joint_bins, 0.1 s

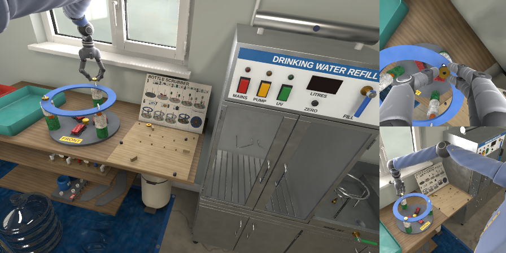R joints 97 7 -127 51 -65 27 -162, 1009 -100 247, 0 -1 -100, 49 -87 0, 17, tips 0 -20 176, 15 19 178, -15 21 178. Torso joints 889. Base. Camera -155 -596 760, 82 -8 -57, -1 -99 11

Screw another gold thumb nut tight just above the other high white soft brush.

127 128 128 127 128 128 128 4 128 128 128 128 128 128 128 128 128 128 128 128 128
